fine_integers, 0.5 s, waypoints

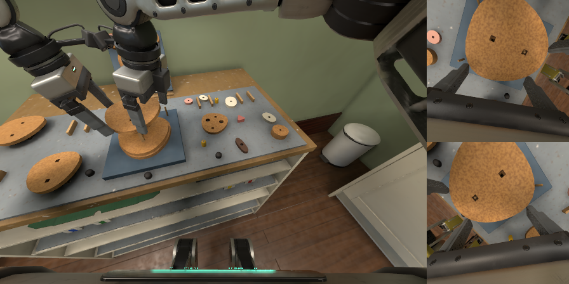R 401 150 129, 4 16 -99, 98 -19 1, 104. L 391 262 128, 9 -19 -98, -91 -41 0, 105. Base. Head 0 50. Camera 117 0 353, 64 0 -77, 0 -100 0
40073,14961,12872,-23455,-19314,-2020,10424,39089,26167,12849,25343,-16320,2683,10535,0,0,0,12,8723

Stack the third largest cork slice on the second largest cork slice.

39999,15474,10665,-23189,-19361,-2191,10303,38998,25682,10630,25005,-16528,2808,10400,1,2,1,11,8721
